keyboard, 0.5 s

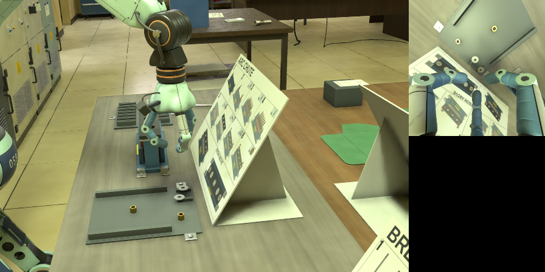R -75 397 932, 0 100 0, -41 0 91, 33, tips 0 -27 133, 20 12 133, -20 12 132. Base. Camera 530, -1 37 93, 100 3 0

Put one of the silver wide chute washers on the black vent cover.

> d3 f63 s7 q3 x4 thumb 0 2 0 middle 1 0 0
